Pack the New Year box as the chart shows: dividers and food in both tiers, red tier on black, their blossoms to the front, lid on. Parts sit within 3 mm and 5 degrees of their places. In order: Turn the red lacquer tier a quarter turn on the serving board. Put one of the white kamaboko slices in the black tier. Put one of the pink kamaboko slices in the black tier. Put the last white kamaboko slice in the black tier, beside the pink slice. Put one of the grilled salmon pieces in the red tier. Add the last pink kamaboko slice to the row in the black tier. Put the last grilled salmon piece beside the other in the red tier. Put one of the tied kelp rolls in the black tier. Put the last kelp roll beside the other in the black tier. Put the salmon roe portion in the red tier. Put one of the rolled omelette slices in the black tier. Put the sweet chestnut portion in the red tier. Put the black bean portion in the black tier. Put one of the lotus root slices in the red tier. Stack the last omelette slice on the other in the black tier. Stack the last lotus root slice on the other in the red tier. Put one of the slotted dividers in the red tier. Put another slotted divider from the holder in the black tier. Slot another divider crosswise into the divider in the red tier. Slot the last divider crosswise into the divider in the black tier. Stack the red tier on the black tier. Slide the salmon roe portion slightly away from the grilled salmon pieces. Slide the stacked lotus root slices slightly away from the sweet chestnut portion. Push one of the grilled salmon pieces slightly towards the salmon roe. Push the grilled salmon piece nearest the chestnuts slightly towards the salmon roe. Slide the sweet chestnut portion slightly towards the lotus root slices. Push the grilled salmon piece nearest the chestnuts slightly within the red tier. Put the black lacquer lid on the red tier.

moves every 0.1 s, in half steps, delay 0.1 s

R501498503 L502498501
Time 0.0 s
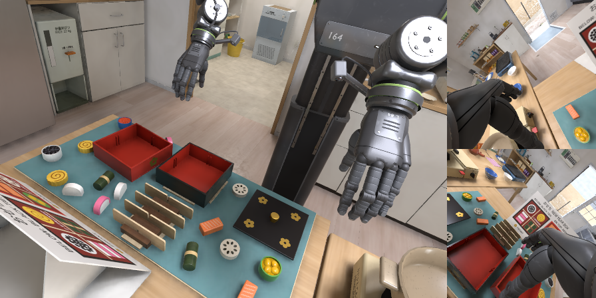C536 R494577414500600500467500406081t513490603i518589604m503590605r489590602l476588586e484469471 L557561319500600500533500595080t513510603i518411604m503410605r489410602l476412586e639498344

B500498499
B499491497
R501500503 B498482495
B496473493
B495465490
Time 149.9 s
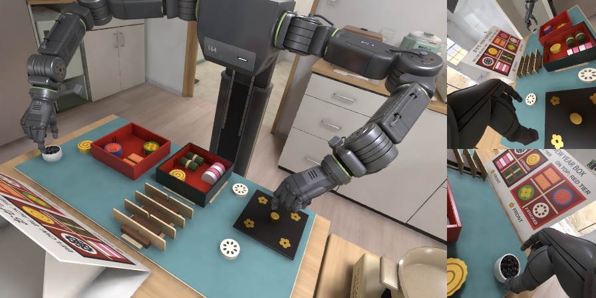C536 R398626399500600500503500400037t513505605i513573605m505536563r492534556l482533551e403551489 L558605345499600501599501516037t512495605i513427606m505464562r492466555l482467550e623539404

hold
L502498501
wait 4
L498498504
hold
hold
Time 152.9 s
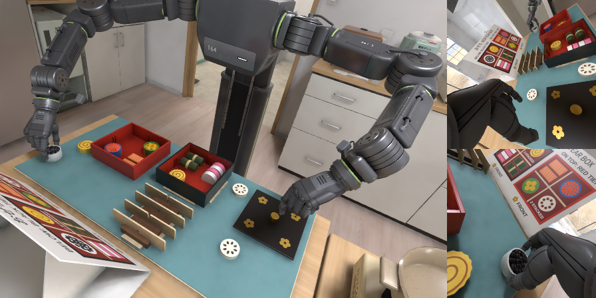C536 R398634399500600500502500400029t513510605i513567606m505537561r492534555l482533549e404556488 L560605344500600500599500516037t512495605i513427606m505464562r492466555l482467550e623540404

R511488501m500500498r500500498e500486496
R528478498499498502500m500500498l500501498
R563462491
R605440484502496501500
R643420479500494500500
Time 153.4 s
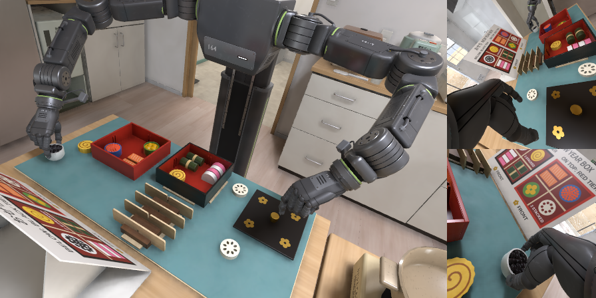C536 R403630398500600499503499400029t513510605i512567606m505537558r492534552l482534547e404551488 L560605344500600500599500516037t512495605i513427606m505464562r492466555l482467550e623539404

R665406476500492500500
R676404475500492500500
R679412474500492500500e520470438
R680430473500492500500
R682456473501492498500
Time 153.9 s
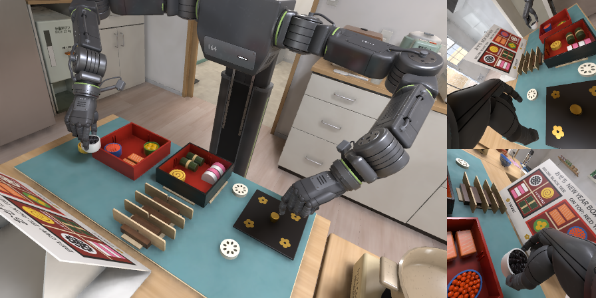C536 R437612393499600500508500400029t513510605i512567606m505537558r492534552l482534547e406544479 L560605344500600500599500516037t512495605i513427606m505464562r492466555l482467550e623539404

R679476474501492498500
R681492475501492498500e567516395
R679506474500492500500e579520392
R679524474500492500500e596532391
R676542475498492499500e604544400
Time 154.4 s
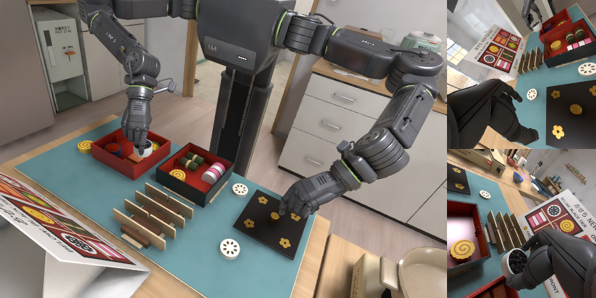C536 R473609386499600501513501401029t513510605i512567606m505537558r492534552l482534547e419547458 L560605344500600500599500516037t512495605i513427606m505464562r492466555l482467550e623539404

R671556477498492499500e615554410
R649556481498492499500
R615546486
R573530492 L498498504
R538514497
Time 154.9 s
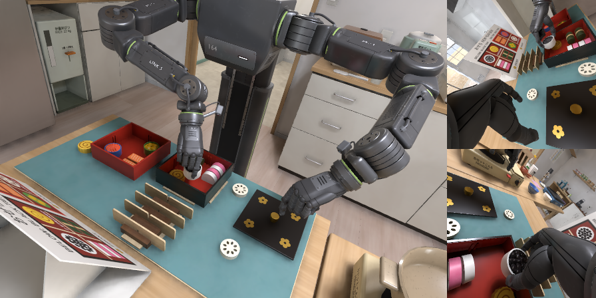C536 R504619382499600501518501402029t513510605i512567606m505537558r492534552l482534547e439557444 L560605344500600500599500516037t512495605i513427606m505464562r492466555l482467550e623539404

hold
R504500502
hold
hold
R496512503
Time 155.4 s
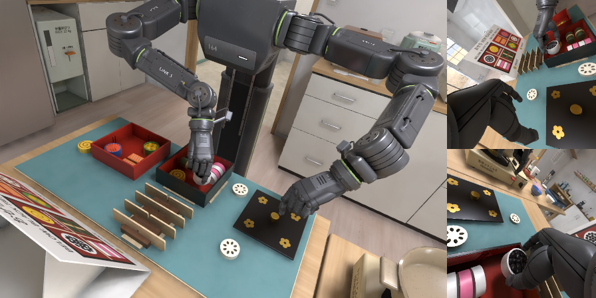C536 R507621381499600500518500402029t513510605i512567606m505537558r492534552l482534547e441558444 L560605344500600500599500516037t512495605i513427606m505464562r492466555l482467550e623539404

R496524503498498499500
R495538502
R496544503
R498544504
R499538502e511518501
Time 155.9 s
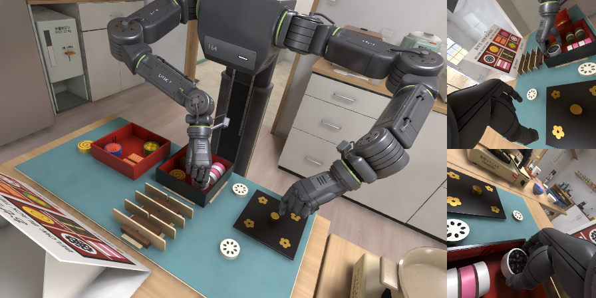C536 R507628381500600500519500402029t513510605i512567606m505537558r492534552l482534547e441562445 L560605344500600500599500516037t512495605i513427606m505464562r492466555l482467550e623539403

R499526502
R499514502
R498506504
hold
hold
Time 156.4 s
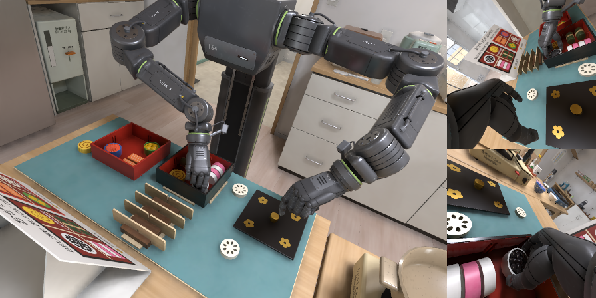C536 R507631381500600499519500402029t512510605i512567606m505537558r492534552l482534547e442564445 L560605344500600500599500516037t512495605i513427606m505464562r492466555l482467550e623539403

hold
Rt499502500i500498500
Rt500499500i500499500
Ri500501500
R499500502t500498500i500502500
Rt500498500i500503500
Rt500497500i500503500
Rt500496500i500505500m500500502r500500501l500500501
Rt500498500m500500503r500500502
R501496503m500500503
R501492503m500500502r500500502l500500501
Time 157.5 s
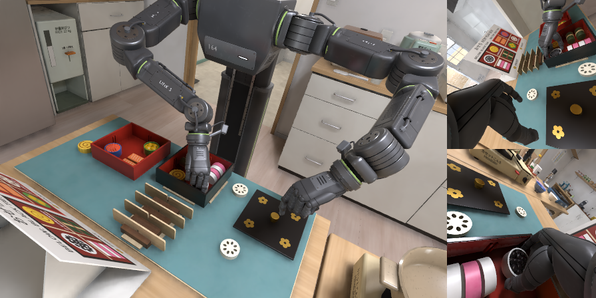C536 R507631381500600500519500402037t512505605i512573606m505536561r492534554l482534548e442564445 L560605344500600500599500516037t512495605i513427606m505464562r492466555l482467550e623539403

R499482502l500500501
R499468502m500500501l500500501
R505442503r500500501
R519412507500498504500l501499502e499450484
R545402514499496511500e521442472
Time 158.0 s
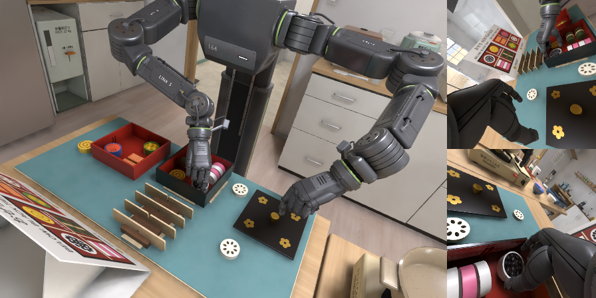C536 R508624381499600499519500402037t512505605i512574606m505536562r492534555l482534549e441560444 L560605344500600500599500516037t512495605i513427606m505464562r492466555l482467550e623539403

R577414521495494518500l501500501
R603450527494492524500l501500500e587492461
R619496531494490526500l500499500e611546471
R619544531495490527500l500499500e620596494
R607586528494490524500e623628518
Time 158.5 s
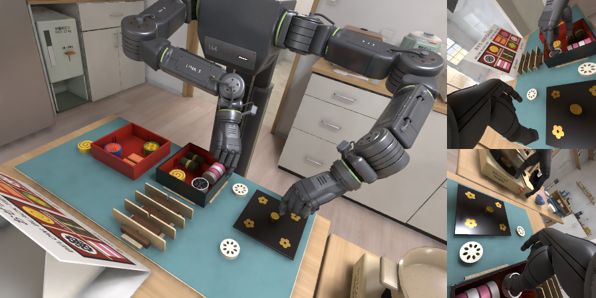C536 R526616386484599496525500403037t512505605i512574606m505536562r492534556l482532550e457560438 L560605344500600500599500516037t512495605i513427606m505464562r492466555l482467550e623539404

R582598524495494520500e605628536
R554590518e576604541
R528562512496498507500e545570534
hold
R501514503
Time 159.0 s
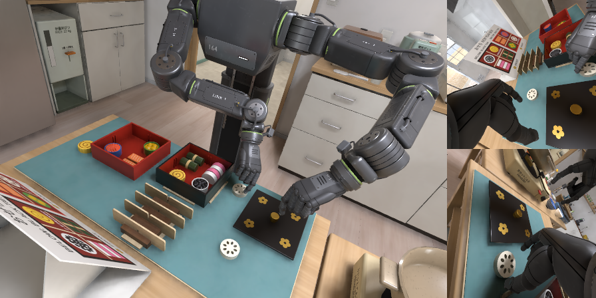C536 R538631388475597494527501404037t512505605i512574606m505536562r492534556l482532550e472579444 L560605344500600500599500516037t512495605i513427606m505464562r492466555l482467550e623539403

hold
hold
hold
R499508502
R499516502498498499500e504518511
R499524502e507526517
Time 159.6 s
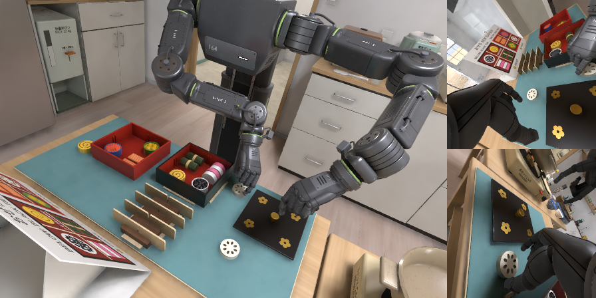C536 R538632388475597493528500404037t512505605i512574606m505536562r492534556l482532550e473581445 L560605344500600500599500516037t512495605i513427606m505464562r492466555l482467550e623539403

R498528504e508528520
R498524504e509524518
R498516504e508520515
R499508502
R499502502
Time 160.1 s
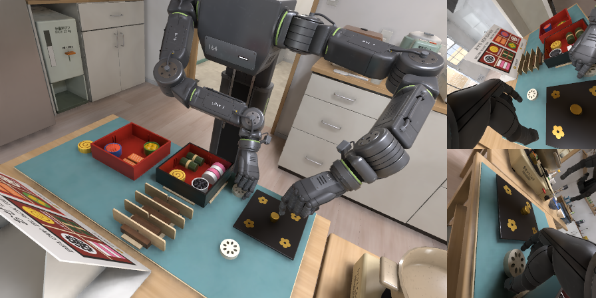C536 R537637388475597493528500404037t512505605i512574606m505536562r492534556l482532550e474586448 L560605344500600500599500516037t512495605i513427606m505464562r492466555l482467550e623539403

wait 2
Rt500503500i500498500
hold
Ri500498500
Rt500503500i500497500
hold
Rt500503500
Rt500503500i500497500
Rt500503500i500496500
Rt500504500
Rt500501500i500499500
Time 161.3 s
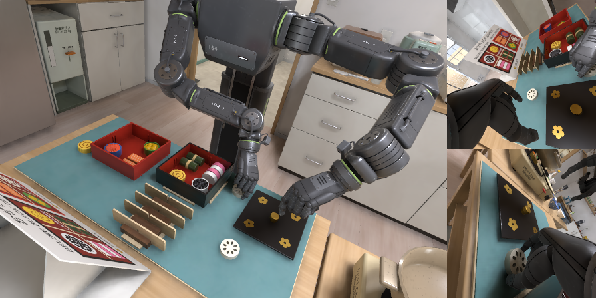C536 R537637388475597492528500404028t513511605i512568606m505536562r492534556l482532550e474586448 L560605344500600500599500516037t512495605i513427606m505464562r492466555l482467550e623539403

Rt500503499i501498499m500500498r500500498l500501499
Rt500504499i501497499l500500498
Rm500500497r500500498
R499494502t500504500i500496500r500500498l500500498e504508505
R499488502m500500498e504508505
R499478502r500501498l500501499
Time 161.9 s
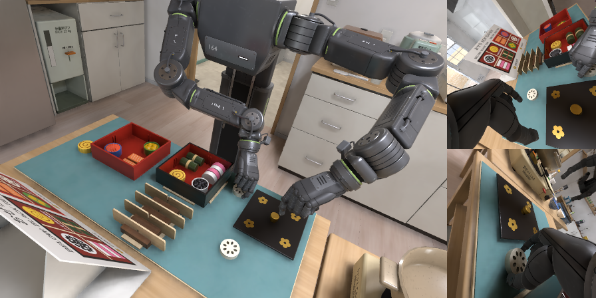C536 R537637388476597492528500404027t513512604i513568605m505537559r492534553l482533547e474587449 L560605344500600500599500516037t512495605i513427606m505464562r492466555l482467550e623539403

R499462502
R499442502
R495426506498504499500e477434457
R478418511500512500500e461370426
R453424521500526500500e454316414
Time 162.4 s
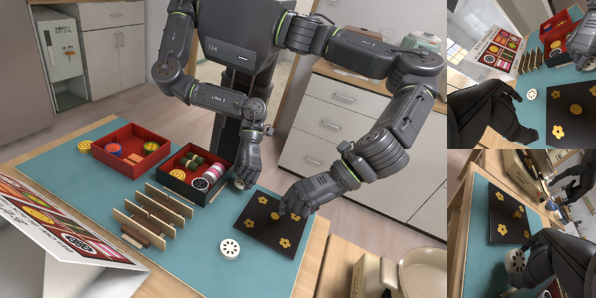C536 R537626389476597492527499404026t513513605i513567605m505537558r492534552l482533547e470578443 L560605344500600500599500516037t512495605i513427606m505464562r492466555l482467550e623539403

R412440536502546501500e458282425
R374456550504566502500e467278450
R343474562504582502500
R327484567504592502500e478334495
R322492569504594502500e473368509
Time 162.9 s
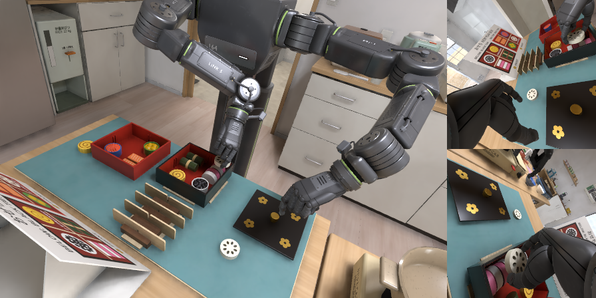C536 R514617398476597503485499401026t513513605i513567605m505537558r492534552l482533547e462539434 L560605344500600500599500516037t512495605i513427606m505464562r492466555l482467550e623538403

R322496569504594502500t501504500i500496500e460398518
R323498570504594502500e445428524
R323504570502594501500e435454527
R323514570501594503500e426468532
R325522570501594503500e430478532
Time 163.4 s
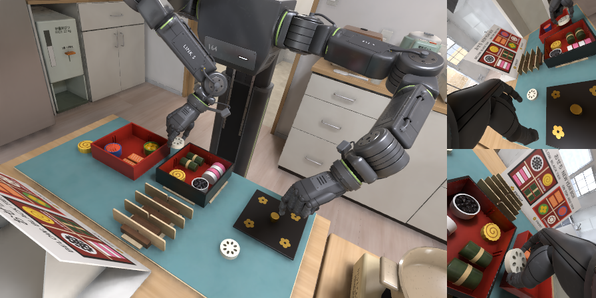C536 R479618412483597518428500430026t513513605i512567605m505537558r492534552l482533547e450523438 L560605344500600500599500516037t512495605i513427606m505464562r492466555l482467550e623539403

R330530570504590502500e426490536
R344530564502584501500e422502539
R376528554502566501500
R413520539502548501500
R451512522
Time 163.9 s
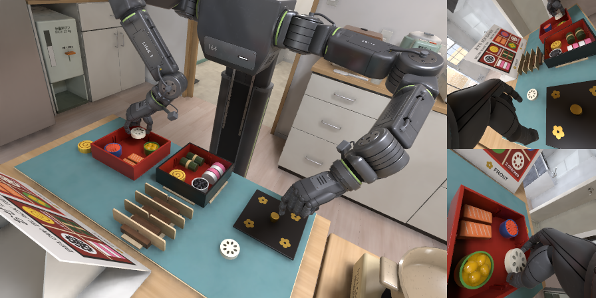C536 R450624424495597525403501476025t513513605i512566605m505537558r492534552l482533547e436523446 L560605344500600500599500516037t512495605i513427606m505464562r492466555l482467550e623539403

hold
R493500505499504502500
hold
hold
R499512502
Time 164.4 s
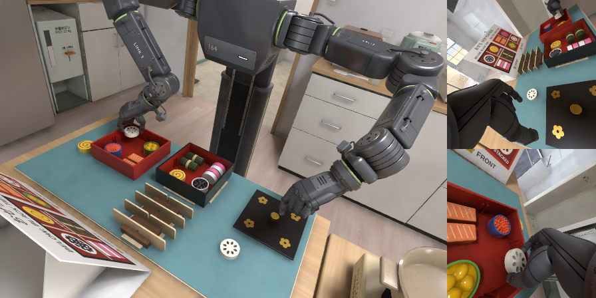C536 R448624426496597525402500482025t513513605i512566605m505537558r492534552l482533547e434524447 L560605344500600500599500516037t512495605i513427606m505464562r492466555l482467550e623539403

R499524502
R501540503502500501500t499504499
R501546503
R501544503
R501536503
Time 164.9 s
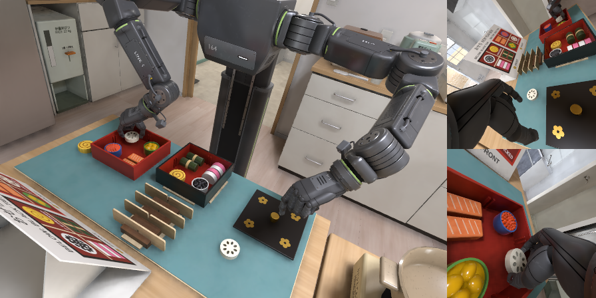C536 R448631426495596526402500482025t512514604i512566605m505537558r492534552l482533547e435530445 L560605344500600500599500516037t512495605i513427606m505464562r492466555l482467550e623539403

R499524502
R499516502
hold
hold
hold
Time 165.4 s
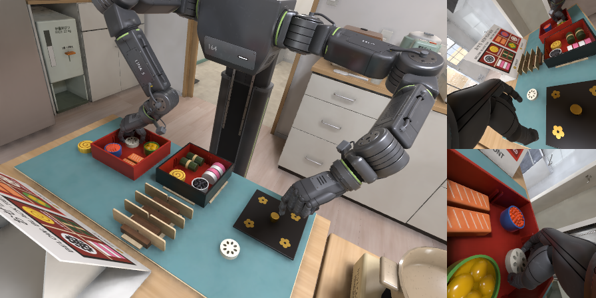C536 R448635425495596526402500482025t512514604i512566605m505537558r492534552l482533547e436533444 L560605344500600500599500516037t512495605i513427606m505464562r492466555l482467550e623539404

Rt500502500i500497500
Rt500501500i500499500
Rt500499500i500501500
Rt500499500i500502500
Rt500498500i500502500
Rt500497500i500503500
Rt500494500i500505500m500500501r500500501
Rm500500502r500500502l500500501
Rm500500503r500499502l500499502
Rm500500503r500500502
Ri501500500r500500502l500500501
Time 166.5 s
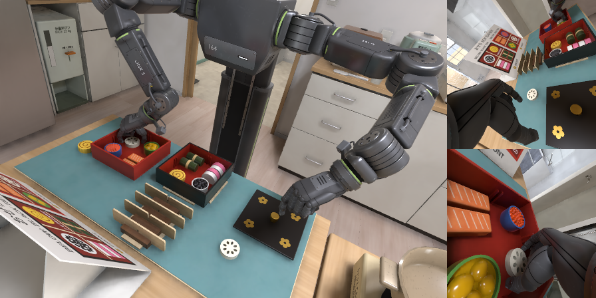C536 R448635425495596526402500482036t512506604i512573605m505536561r492534554l482533549e436533444 L560605344500600500599500516037t512495605i513427606m505464562r492466555l482467550e623539403

R499494502l501500501
R499488502e505486498
R501474503
R499456502
R495422502498500499500
R483394498496498500500
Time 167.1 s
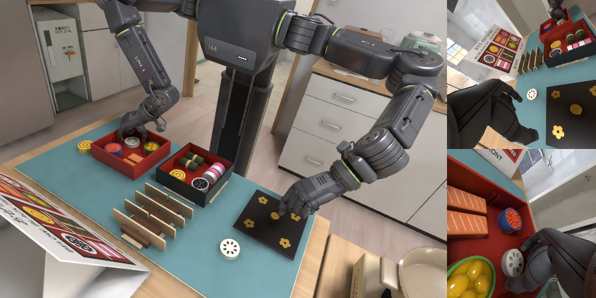C536 R448630425495596526402500482036t512506604i513573605m505536562r492534555l482533550e435527445 L560605344500600500599500516037t512495605i513427606m505464562r492466555l482467550e623539404

R456390489490496497500
R421406478481494497500e449420569
R388450468476490494500
R368496460470488494500
R368552460471488492500e413562570
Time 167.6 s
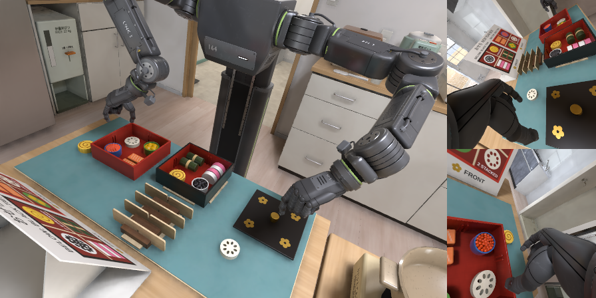C536 R435613421497599515403500478036t512506604i513573605m505536562r492534555l483533550e424514459 L560605344500600500599500516037t512495605i513427606m505464562r492466555l482467550e623539403

R381590464472490493500e413610566
R414598479479492496500e426626557
R446582491e452606541
R473550500
hold
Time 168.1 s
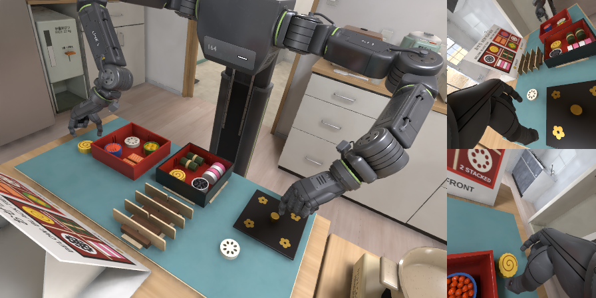C536 R416628414500600501404501472036t512506604i513573605m505536562r492534555l483533550e411533469 L560605344500600500599500516037t512495605i513427606m505464562r492466555l482467550e623538403

hold
hold
hold
hold
R501510503t501499500
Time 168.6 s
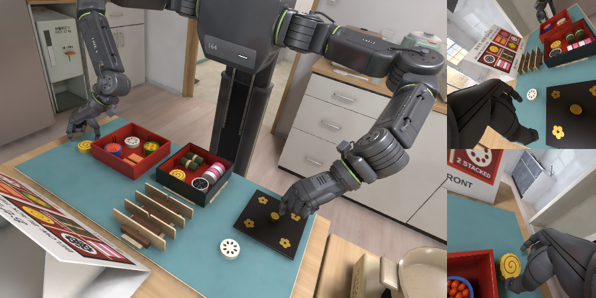C536 R415630414500600500404500472036t512506604i513573605m505536562r492534555l483533550e411535469 L560605344500600500599500516037t512495605i513427606m505464562r492466555l482467550e623538403

R501520503e498526499
R502530501e497540505
R499532502e495548511
R499526502e493540514
R498518504e494530512
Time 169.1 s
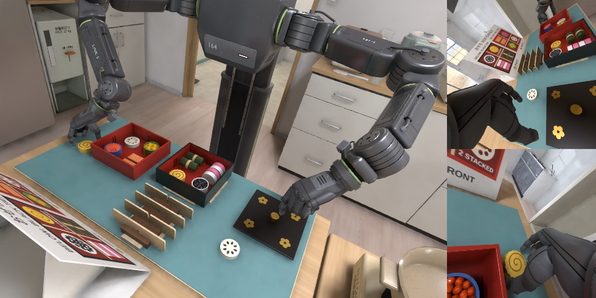C536 R415636414500600500404500472037t513505604i513573605m505536562r492534555l483533550e410541470 L560605344500600500599500516037t512495605i513427606m505464562r492466555l482467550e623538403

R499508502498500499500e495518509
R501504503
hold
hold
hold
Rt500503500i500498500
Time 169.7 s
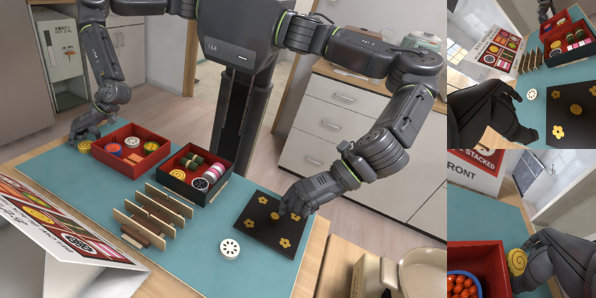C536 R415637414500600500404500472035t513506604i513572605m505536562r492534555l483533550e410544471 L560605344500600500599500516037t512495605i513427606m505464562r492466555l482467550e623539404

Rt500505500i500496500
Rt500505500i500496500
Rt500505500i500496500
Rt500504500i500495500
Rt500504500i500495500
Rt500502500i500498500
Rt500503500i500497500m500500499r500500499l500500499
Rt500504500i500496500m500500498r500500498
R499496502m500500497l500500498
R499492502t500504500r500500498
R499484502
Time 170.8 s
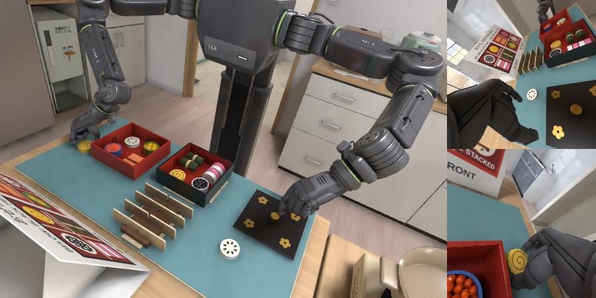C536 R415637414500600500404500472028t513511605i513567606m505537559r492534553l482533548e410543471 L560605344500600500599500516037t512495605i513427606m505464562r492466555l482467550e623539403

R501474503
R501456503
R502436501
R513420497e496454507
R533416492
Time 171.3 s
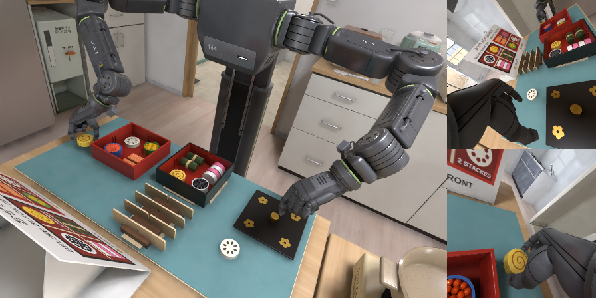C536 R416627414500600499404500472027t513512605i513567606m505536559r492534552l482533547e408538474 L560605344500600500599500516037t512495605i513427606m505464562r492466555l482467550e623539403

R573426479e524450461
R611442467t499504499i500495499m500500499r500500499l500501499e554446420
R642462455e591436383
R659480453e622440367
R664490451e631460376
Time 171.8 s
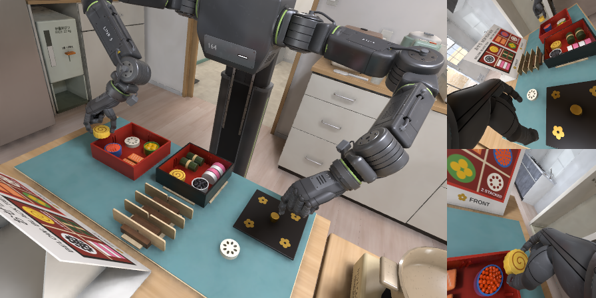C536 R437616407500600499404500472027t512512604i512566605m505536558r492534552l482534547e420526458 L560605344500600500599500516037t512495605i513427606m505464562r492466555l482467550e623538403

R667496450e631490392
R668500451e636506405
R668506451501500498500
R663514453e634534431
R655518455t501504500i501497500e634536445
